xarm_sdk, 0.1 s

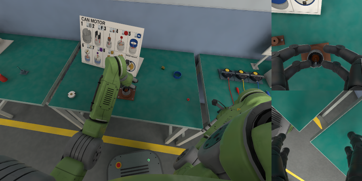R 236 -444 43, 2 0 -100, 54 -84 1, 126, tips 18 -74 147, 18 74 147, -18 74 147, -18 -74 147. L 517 -23 87, 32 -16 -93, -45 -89 0, 22, tips 19 19 131, 18 -19 131, -18 -19 131, -18 19 131. Base. Camera 100 -11 683, 52 -8 -85, -15 -99 0
right.set_servo_cartesian([236.4, -444.1, 42.9, 179.6, -0.9, 32.6])
right.set_gripper_position(850)
right.move_thumb(18.4, -73.8, 146.7)
right.move_index(18.4, 73.7, 146.7)
right.move_middle(-18.4, 73.7, 146.7)
right.move_ring(-18.4, -73.7, 146.7)
left.set_servo_cartesian([517.3, -22.7, 87.4, 180.0, -20.9, -26.5])
left.set_gripper_position(149)
left.move_thumb(18.8, 19.1, 130.6)
left.move_index(18.4, -18.9, 130.8)
left.move_middle(-18.4, -18.9, 130.9)
left.move_ring(-18.4, 18.9, 130.9)
base.move(0.0, 0.0, 0.0)

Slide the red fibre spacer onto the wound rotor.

right.set_servo_cartesian([236.1, -444.2, 42.9, 179.6, -1.0, 32.6])
left.set_servo_cartesian([512.2, -43.7, 106.6, 180.0, -20.8, -28.5])
left.set_gripper_position(177)
left.move_thumb(18.8, 20.8, 130.6)
left.move_index(18.4, -21.6, 130.7)
left.move_middle(-18.4, -21.4, 130.9)
left.move_ring(-18.4, 21.4, 130.9)
base.move(-0.1, 0.1, 0.0)
